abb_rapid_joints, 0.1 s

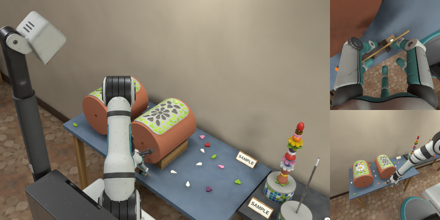R joints -45 43 116 -52 14 -84, 448 322 18, 28 0 -96, -96 1 -28, 65, tips 0 -41 146, 38 -12 146, 23 33 147, -24 33 146, -38 -13 146. Torso joints 649. Base. Camera -403 -521 1298, 62 50 -61, 65 -76 4
MoveAbsJ [-45.1,43.4,115.9,-52.0,14.4,-84.4], vmax, fine, tool0;
g_MoveTo 65.0;
Set_thumb [0.0,-41.0,146.2];
Set_index [37.9,-12.4,146.4];
Set_middle [23.3,32.6,146.6];
Set_ring [-23.7,32.7,146.5];
Set_little [-38.0,-12.8,146.2];
Set_torso [648.9];
Set_base [0.0,0.0,0.0];

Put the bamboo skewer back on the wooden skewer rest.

MoveAbsJ [-45.2,43.4,115.7,-50.8,14.6,-85.7], vmax, fine, tool0;
g_MoveTo 65.2;
Set_thumb [0.0,-40.9,146.2];
Set_index [38.3,-12.4,146.5];
Set_middle [23.4,32.9,146.7];
Set_ring [-23.6,32.9,146.6];
Set_little [-38.3,-13.0,146.3];
